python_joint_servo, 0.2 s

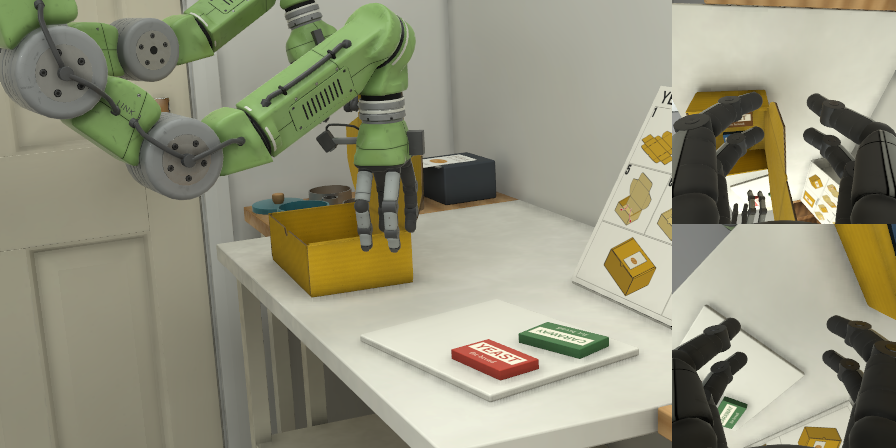R joints -9 11 26 80 111 159 65, 528 -123 113, 1 2 -100, 58 81 2, 77, tips 19 -46 147, 18 47 147, -18 47 147, -18 -46 147. L joints 19 15 57 46 142 138 -66, 612 315 222, 22 -17 -96, 98 1 22, 39, tips 19 28 146, 18 -27 146, -18 -27 146, -18 28 146. Torso joints 799. Base. Camera 10 -1473 467, 30 92 -23, 94 -33 -7
right.servo_j([-0.159, 0.197, 0.447, 1.404, 1.937, 2.779, 1.138])
right.gripper.move(0.077)
right.move_thumb(0.019, -0.046, 0.147)
right.move_index(0.018, 0.047, 0.147)
right.move_middle(-0.018, 0.047, 0.147)
right.move_ring(-0.018, -0.046, 0.147)
left.servo_j([0.327, 0.262, 0.994, 0.797, 2.470, 2.415, -1.160])
left.gripper.move(0.039)
left.move_thumb(0.019, 0.028, 0.146)
left.move_index(0.018, -0.027, 0.146)
left.move_middle(-0.018, -0.027, 0.146)
left.move_ring(-0.018, 0.028, 0.146)
torso.move(0.799)
base.move(0.000, 0.000, 0.000)

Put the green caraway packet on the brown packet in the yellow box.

right.servo_j([0.032, 0.349, 0.306, 1.346, 2.026, 2.660, 1.263])
right.gripper.move(0.078)
right.move_thumb(0.019, -0.047, 0.147)
left.servo_j([0.326, 0.264, 0.992, 0.796, 2.470, 2.413, -1.157])
left.move_middle(-0.018, -0.028, 0.146)
left.move_ring(-0.018, 0.027, 0.146)
